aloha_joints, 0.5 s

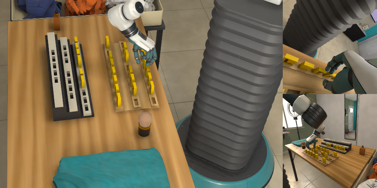R joints -12 46 104 82 -88 -109, 275 -339 91, 17 6 -98, -40 92 -1, 20, tips 15 29 125, 23 64 125, 7 64 125, -10 40 66, -22 39 59. Torso joints 448. Base. Camera 1541 267 1322, -64 -30 -71, -48 87 6
[-0.215, 0.800, 1.810, 1.432, -1.536, -1.901, 0.21, 0.015, 0.029, 0.125, 0.023, 0.064, 0.125, 0.007, 0.064, 0.125, -0.010, 0.040, 0.066, -0.022, 0.039, 0.059, 0.448, 0.000, 0.000, 0.000]

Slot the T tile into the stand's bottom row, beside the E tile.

[-0.141, 0.658, 1.792, 1.278, -1.814, -2.071, 0.21, 0.015, 0.029, 0.125, 0.023, 0.064, 0.125, 0.007, 0.064, 0.125, -0.010, 0.040, 0.066, -0.021, 0.039, 0.059, 0.448, 0.000, 0.000, 0.000]
